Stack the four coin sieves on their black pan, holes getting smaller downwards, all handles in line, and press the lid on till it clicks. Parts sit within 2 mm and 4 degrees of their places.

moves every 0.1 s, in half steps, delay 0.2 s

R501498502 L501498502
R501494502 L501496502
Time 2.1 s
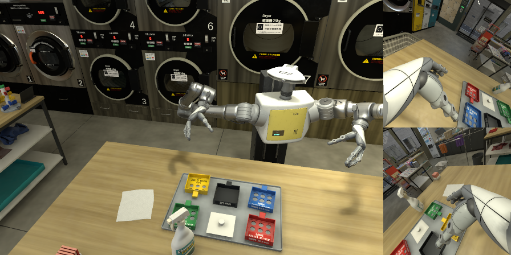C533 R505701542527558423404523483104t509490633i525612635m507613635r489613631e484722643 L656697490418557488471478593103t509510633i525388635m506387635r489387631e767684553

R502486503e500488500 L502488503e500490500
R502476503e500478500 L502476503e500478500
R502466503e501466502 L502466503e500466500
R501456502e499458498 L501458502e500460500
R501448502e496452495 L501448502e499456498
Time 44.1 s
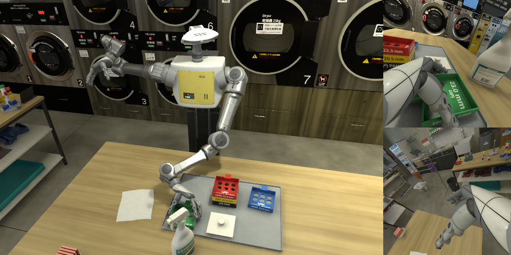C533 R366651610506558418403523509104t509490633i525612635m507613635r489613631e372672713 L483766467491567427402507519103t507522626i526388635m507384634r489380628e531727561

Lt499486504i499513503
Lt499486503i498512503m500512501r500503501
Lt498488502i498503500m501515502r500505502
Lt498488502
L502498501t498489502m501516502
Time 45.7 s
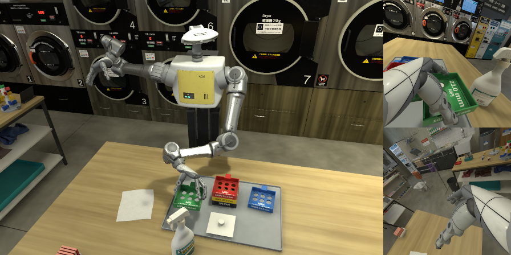C533 R366651610506558418403523509104t509490633i525612635m507613635r489613631e372672713 L492737473490568428402508521103t508515630i526396637m506384635r489381628e544727556

L591472554504500495500t495490501e538554557
L593478555502500494500t495490501e533556564
L593484555502500494500t495490501i498501500m502516502e538550562
L594494553502500494500t495489501e548542558
L589508549502500494500t494489501e543542567
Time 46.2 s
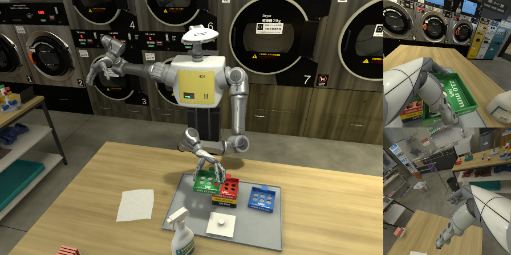C533 R366651610506558418403523509104t509490633i525612635m507613635r489613631e372672713 L515728486490571430403510523103t508515630i526396637m506384635r489382628e559739566

L571530541t494489501r500506502e532542574
L549546529501500498500t494490501e515540575
L526548517t494490501i497500500e508528558
L512542508t494490501
L506524502499498497500t494490501
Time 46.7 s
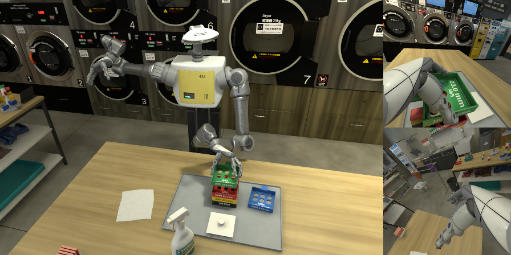C533 R366651610506558418403523509104t509490633i525612635m507613635r489613631e372672713 L535733498492572431404513525103t508515630i526396637m506385635r489382628e569750584

Lt493490501
L501498503500500500500t493490501m503516501
L501498503t493490501
Lt493490501
L503508503t493490501
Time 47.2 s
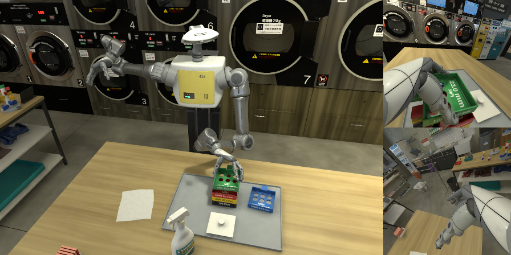C533 R366651610506558418403523509104t509490633i525612635m507613635r489613631e372672713 L536738499493572431404514524103t508515630i525396637m506385635r489382628e570752589

L503516503499498497500t493490501
L500514500t493490501
L496510499t493490501
L492506497t493489501r501506502
L493504496t493489501
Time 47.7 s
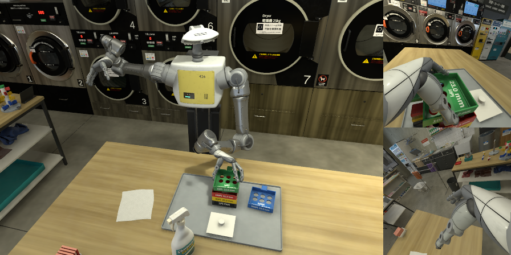C533 R366651610506558418403523509104t509490633i525612635m507613635r489613631e372672713 L536741499494572431404515523103t508515630i525396637m506385635r489382628e570752590

L493502496t493490501
L494502498499500504500t493490501
L498504499496500507500t493489501i498499500
L502508501494502511500t493490501r500507502
L504510501494502511500t493490501
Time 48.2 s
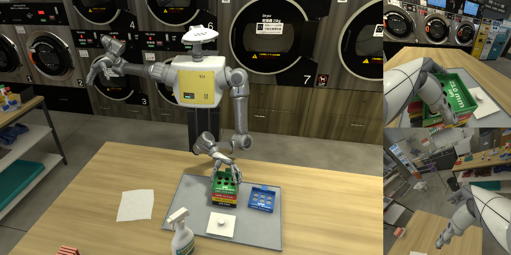C533 R366651610506558418403523509104t509490633i525612635m507613635r489613631e372672713 L534743497494572430404514523103t508515630i525396637m506385635r489382628e568752590

L503512503495500509500t493490501
L501506503496500505500t493490501i498500500r499506502
Lt493490501m503515502
Lt493490501
Lt493490501m503517502r500506502
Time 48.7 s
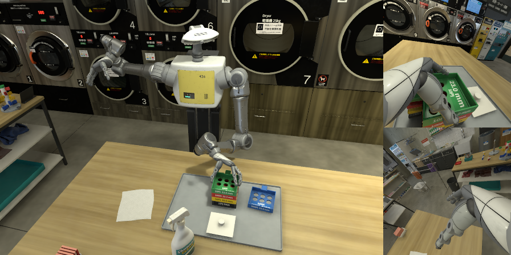C533 R366651611506558418403523509104t509490633i525612635m507613635r489613631e372672713 L534745498488568427403508523103t508515630i525395637m506384635r489382628e570754594

L500502500t494493501i499500500m502513502r500505502
Lt498498500m501504501r500502501
L498504499t500500499i500499500m500500499r500500499
L498502499t500501499m500500499
L497500501i500499499m500500499r500500499
L499496502t500501499i500498499m500500499
L500490500t500503499i500493498m500498499r500497499
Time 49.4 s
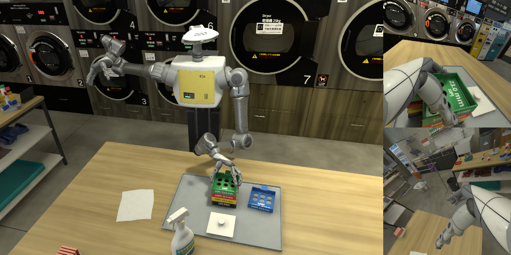C533 R366651610506558418403523509104t509490633i525612635m507613635r489613631e372672713 L534745498489567427403509523103t508516629i525395637m506382634r489380627e569754594

L502472501t499507498i500486493m501493495r500493496e497494484
L506456502t498511497i500479488m501491492r500489493e498492476
L522444499i500485490m500492492r500493495e506490475
L542444493500502500500t500503499i500491495m500496497r500498498e520488477
L572456488502506501500t500499500m500499500r500502501e530496498
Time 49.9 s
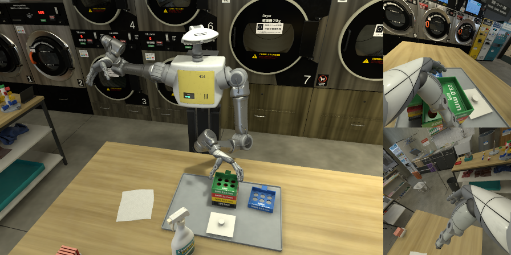C533 R366651610506558418403523509104t509490633i525612635m507613635r489613631e372672713 L534738497488568427403508524103t507526626i525378628m507374627r489371621e569753591

L594476483502508501500t500498501i500499500m500501501e538504517
L605492483500506500500t500498500r500501501e557502526
L607500484500506500500t500499500e574496525
L607510484500506500500e581492530
L605520483500506500500e579492535
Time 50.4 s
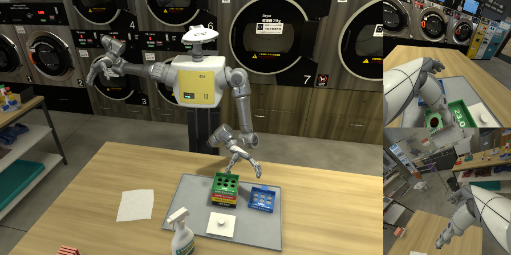C533 R366651610506558418403523509104t509490633i525612635m507613635r489613631e372672713 L555731493484569429405507529103t507525626i525373626m507372626r489372621e578752591

L591542487500506500500e569494545
L573562491500504500500e555498550
L544574496500502500500
L520576498
L504568501
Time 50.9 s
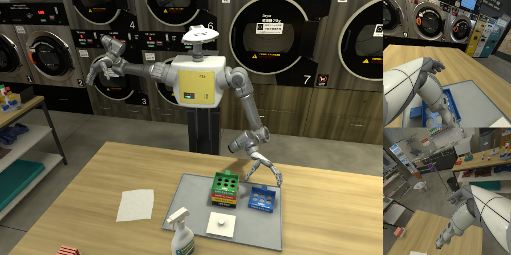C533 R366651610506558418403523509104t509490633i525612635m507613635r489613631e372672713 L578741489479569431406507535103t507525626i525373626m507372626r489372622e597750602

L501552503e499504523
L501528503
hold
hold
hold
